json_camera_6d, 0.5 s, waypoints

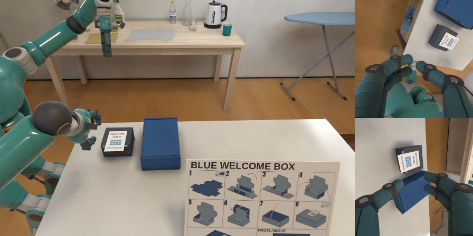R -260 39 679, -2 16 99, 4 -99 16, 34, tips 0 -26 145, 12 25 146, -12 25 146. L -309 -289 968, -3 93 37, 38 35 -85, 5, tips 0 12 145, 12 -10 146, -12 -11 146. Base. Camera 734, 1 -77 -64
{"right": {"position": [-0.260, 0.039, 0.679], "rotation": [-0.999, -0.045, -0.014, 0.043, -0.986, 0.164], "gripper": 0.034, "thumb": [0.000, -0.026, 0.145], "index": [0.012, 0.025, 0.146], "middle": [-0.012, 0.025, 0.146]}, "left": {"position": [-0.309, -0.289, 0.968], "rotation": [0.925, -0.114, 0.364, 0.380, 0.355, -0.854], "gripper": 0.005, "thumb": [0.000, 0.012, 0.145], "index": [0.012, -0.010, 0.146], "middle": [-0.012, -0.011, 0.146]}, "base": [0.000, 0.000, 0.000]}

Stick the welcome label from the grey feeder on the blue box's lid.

{"right": {"position": [-0.251, 0.134, 0.815], "rotation": [-0.999, 0.022, -0.031, -0.020, -0.998, -0.064], "gripper": 0.034, "thumb": [0.000, -0.026, 0.146], "index": [0.012, 0.025, 0.146], "middle": [-0.012, 0.025, 0.146]}, "left": {"position": [-0.309, -0.289, 0.968], "rotation": [0.924, -0.113, 0.364, 0.380, 0.355, -0.854], "gripper": 0.006, "thumb": [0.000, 0.012, 0.146], "index": [0.012, -0.011, 0.147], "middle": [-0.012, -0.011, 0.146]}, "base": [0.000, 0.000, 0.000]}
